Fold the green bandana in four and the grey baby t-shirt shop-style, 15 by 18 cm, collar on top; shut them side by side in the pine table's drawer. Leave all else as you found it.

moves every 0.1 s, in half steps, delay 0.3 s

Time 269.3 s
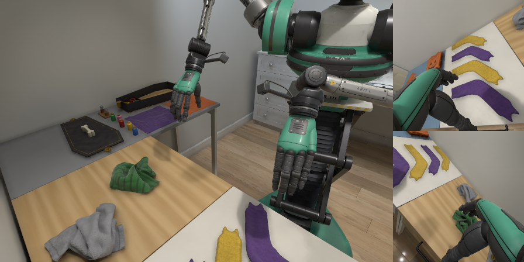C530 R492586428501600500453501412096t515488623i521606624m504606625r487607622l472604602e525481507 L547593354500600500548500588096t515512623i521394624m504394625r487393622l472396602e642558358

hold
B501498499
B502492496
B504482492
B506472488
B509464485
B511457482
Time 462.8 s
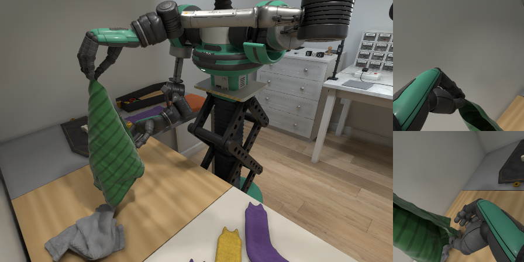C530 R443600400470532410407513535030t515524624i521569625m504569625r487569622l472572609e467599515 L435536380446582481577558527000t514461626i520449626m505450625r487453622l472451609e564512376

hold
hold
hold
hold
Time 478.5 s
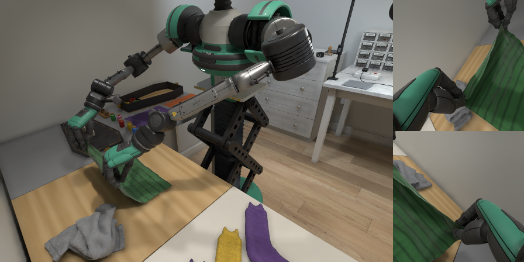C530 R394610415489598482449479417000t512542624i520550625m504551626r487547621l472549610e421567530 L439609371479598497597521515000t514461626i520449626m504449626r487453622l472451609e549529375

R527512527497504503500 L533512527499500504500
R527516527497502503500e507500530 L530512527
R524518527 L530518527500500503500
R526522525497500503500 L528522525500500503500
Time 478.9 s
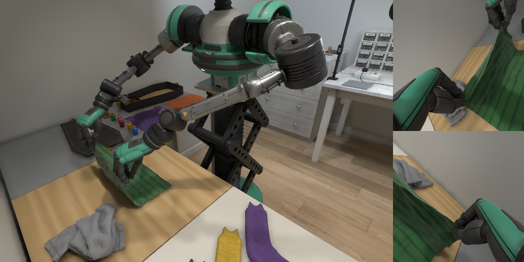C530 R399612420487597480447476419000t512542625i520550625m504551626r487547621l472549610e423569536 L445610376477597496596524515000t514461626i520449626m504449626r487453622l472451609e556535374

R524526527 L528526525499500504500
R524528524497500503500 L527528524499500504500
R523528523496500501500 L527530524500500506500
R521528524496500501500 L527530521
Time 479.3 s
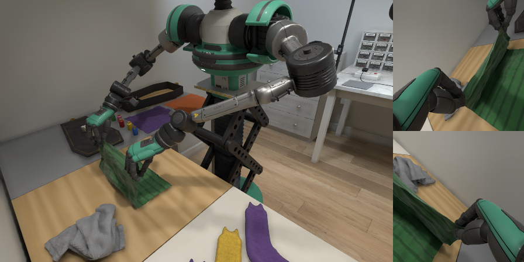C530 R404615425486597478446474420000t512542625i520550625m504551626r487547621l472549610e425569541 L450614381475597496595526515000t514461626i520449626m504448626r487453622l472451609e563540375

R520526523497500503500 L524528521500500503500
R520526520 L523528520499500504500e520522508
R520530520497500503500 L523530520
R518530521 L523530520499500504500
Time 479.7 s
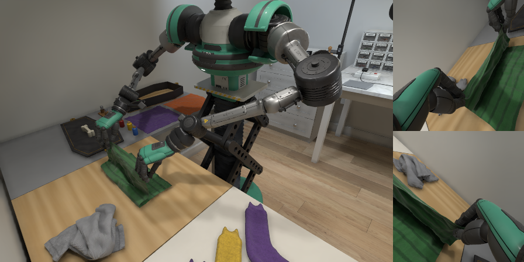C530 R409621430484596476446471421000t512542625i520550625m504551626r487547621l472549610e428571547 L455619386471596496595529515000t514461626i520449626m504448626r487453622l472451609e569547377

R517530520496498501500 L521530518
R516526518497498503500 L520530517499498504500
R514526517497500503500 L517528514
R514524514497500503500 L518528513499500504500
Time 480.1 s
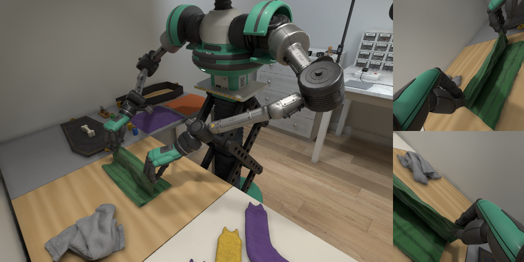C530 R413626434483595474447469421000t512542625i520550625m504551626r487547621l472549610e431573550 L459625390469595495594531515000t514461626i520449626m504448626r487453622l472451609e573551378

R513522513497500503500 L516524510499500504500
R510520513 L514524511500500503500
R510520513499500501500 L511520511500500503500
R507518510496500501500 L510518507500500503500
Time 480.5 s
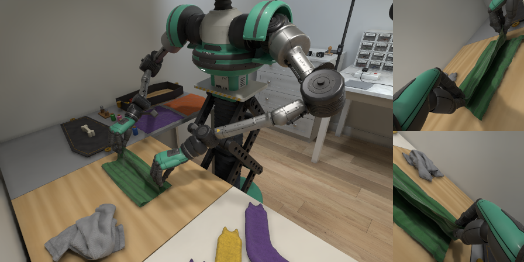C530 R416631437481594471448466422000t512542625i520550625m504551626r487547621l472549610e434575553 L463631393467594495593534515000t514461626i520449626m504448626r487453622l472451609e576557381

R509516508e506504506 L509516506499500504500
R504510504 L506512503
R501508504499500501500 L506510503
hold
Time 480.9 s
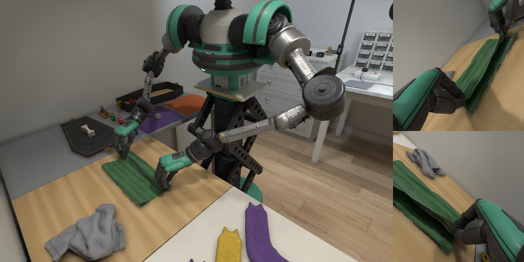C530 R418635439480593470448464423000t512541625i520550625m504551626r487547621l472549610e437576555 L465635395465593495592536515000t514461626i520449626m504448626r487453622l472451609e579560383

hold
hold
R500500503 L501500499
Rt504517494i500491496m500494497r500501500l500501500 L503500500t503481493i500510496m500505497r500499500l500499500
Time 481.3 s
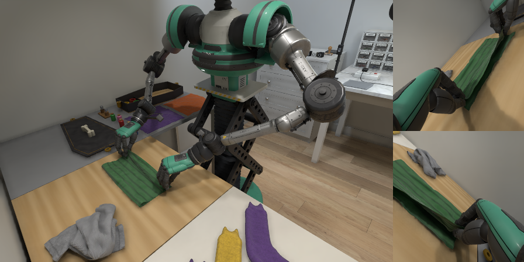C530 R419637440480593468448462423000t512541625i520550625m504551626r487547621l472549610e437577556 L466637396463593494592537515000t514461626i520449626m504448626r487453622l472451609e580562385

R501502504t503506497i501500499m500501498r500506500l499506500 L506500500t502492497i501501499m500499499r500493500l500494500
R503502506t503501500i500501500m500501499l500505500 L508502500t501496498i501499499m500500499r500494500l500495500
R504502507t502493500i500508500m500507499r500510500l502506499 L508502500t501504499i500490500m500494499r500490500l500491500
R504500507t502486500i499515500m501513499r500511500l500512500 L507500501t500512499i500486499m500488499r500489500l500489500
R504498507t501480499i499519498m501517499r500514500l500514500 L507498501t500518499i500482499m500483499r500485500l501488500
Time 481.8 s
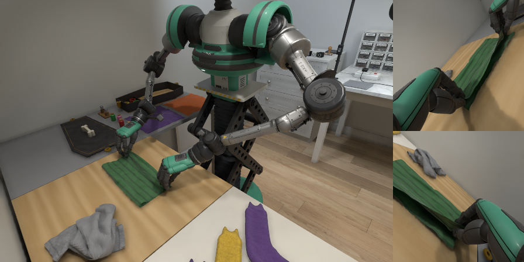C530 R419637440479593468448462423000t513542624i522551626m504552626r487549621l472551609e437577557 L467637396463593494592537515000t514460625i521448626m504447626r487451621l472449609e580562385

R506498508t500487500i500512499m500511500l500510500 L508498503t500512500i500490500m500488500r500488500l500491500
R506498508t500494500i500504500r500508500l500508500 L511500503m500495501l500491500
R507500510i500500501m500502501r500505500l500506500 L513500501t500502501m500499501r500497500l500493500
R507500510 L514498503
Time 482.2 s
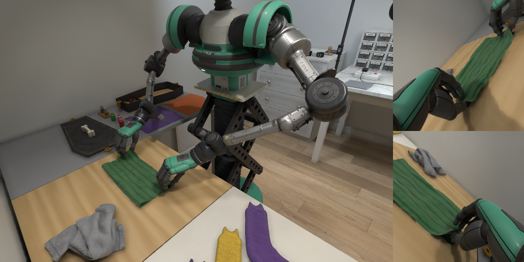C530 R420637442479593469448462423021t515530624i521566625m504565625r487562621l472564609e438576558 L468637396463593494592537515021t515470624i521434625m504435625r487437621l472437609e582562385

R509498511t500499500i500501500m500502500r500502500l500503500 L514496503t500501500i500499500m500499500r500498500l500497500
R509494511 L514494503t500501500l500499500
R507492510 L511492503
R504494507
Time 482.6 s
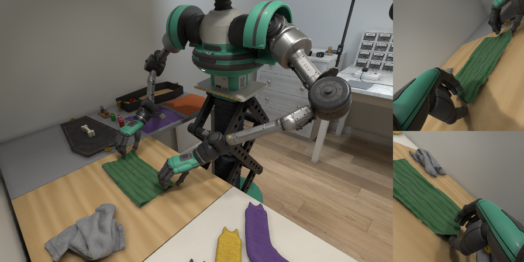C530 R422637444479593469448462423032t515523624i521570626m504570626r487571621l472572609e438576559 L471637396463593494592537515032t515477625i521430625m504430626r487430621l472427609e584562386

L503498500
hold
hold
hold
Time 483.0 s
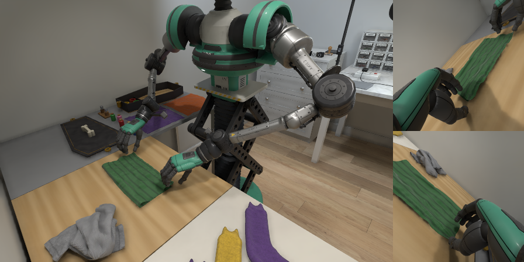C530 R423636446479593468448462423034t515523624i521571625m504572625r487572621l472574609e438574561 L473636397463593494592537515034t515478624i521429625m504429626r487428621l472426609e586560386

R501494501t500495500i500505500m500505500r500505500l500505500 L501494501t500505500i500495500m500495500r500495500l500495500
R503488503 L504488501
R504482504 L504482501i500496500
R504478507 L506478500
R504472507 L507472501
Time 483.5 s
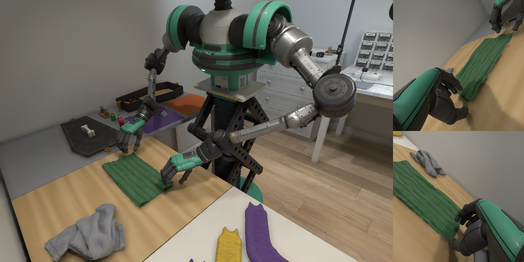C530 R423635446479593468448462423039t515520624i521574625m504574625r487574621l472576609e438574561 L473635397463593494592537515039t515480625i521426625m504426626r487425622l472424609e586560386

R503472506 L507472501
R503482503 L504482501e513496504
R500492500 Le514514514
Le518526521
